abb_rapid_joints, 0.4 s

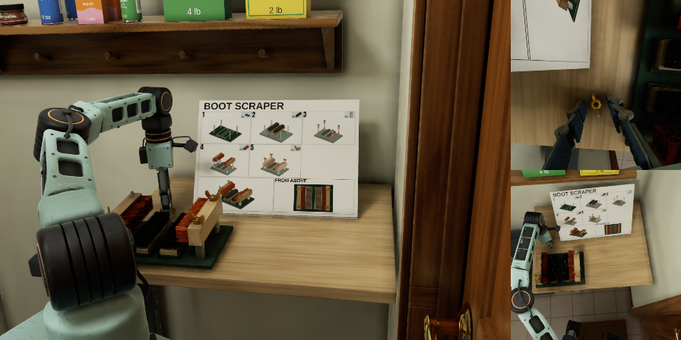R joints -59 78 -75 52 -110 -86 59, 581 374 844, 0 0 -100, -76 -65 0, 40. Torso joints 295. Base. Camera -364 -527 1414, 78 52 -35, 54 -84 -5
MoveAbsJ [-59.2,77.5,-74.5,52.3,-109.6,-85.6,59.1], vmax, fine, tool0;
g_MoveTo 39.9;
Set_torso [295.0];
Set_base [0.0,0.0,0.0];

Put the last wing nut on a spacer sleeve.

g_MoveTo 7.9;
